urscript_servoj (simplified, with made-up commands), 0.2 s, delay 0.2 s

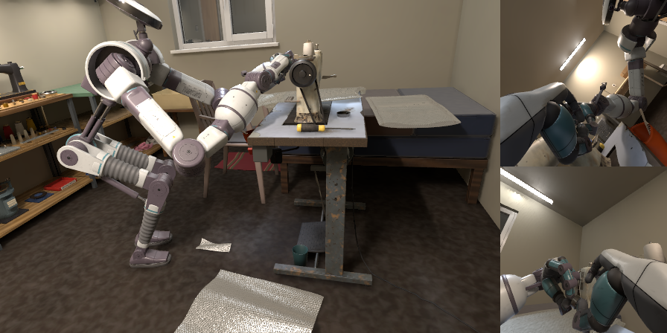R joints 77 35 -31 113 52 -25 28, 827 -13 936, 43 79 -44, 61 11 79, 23, tips 24 27 134, 25 88 135, 9 54 93. L joints 92 15 -20 74 121 -93 -78, 799 -3 922, -9 -83 -56, 45 47 -76, 4, tips 25 -40 133, 27 -74 136, 9 -56 78. Torso joints 216. Base. Camera 557 -1592 1132, 4 92 -39, 99 -7 -8
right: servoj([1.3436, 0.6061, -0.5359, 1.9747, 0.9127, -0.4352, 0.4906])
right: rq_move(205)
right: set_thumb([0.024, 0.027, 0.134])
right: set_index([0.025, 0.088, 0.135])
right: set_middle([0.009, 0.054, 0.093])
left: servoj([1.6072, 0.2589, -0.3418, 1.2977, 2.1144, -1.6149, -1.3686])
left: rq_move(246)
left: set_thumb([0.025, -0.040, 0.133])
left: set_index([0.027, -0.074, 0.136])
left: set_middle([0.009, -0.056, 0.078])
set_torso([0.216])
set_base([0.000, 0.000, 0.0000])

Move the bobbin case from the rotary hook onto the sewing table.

right: servoj([1.3461, 0.6143, -0.5336, 1.9799, 0.9212, -0.4410, 0.4945])
right: rq_move(208)
right: set_thumb([0.026, 0.029, 0.131])
right: set_index([0.024, 0.088, 0.135])
left: servoj([1.6062, 0.2598, -0.3418, 1.2958, 2.1130, -1.6152, -1.3691])
left: rq_move(255)
left: set_thumb([0.027, -0.049, 0.129])
left: set_index([0.029, -0.063, 0.131])
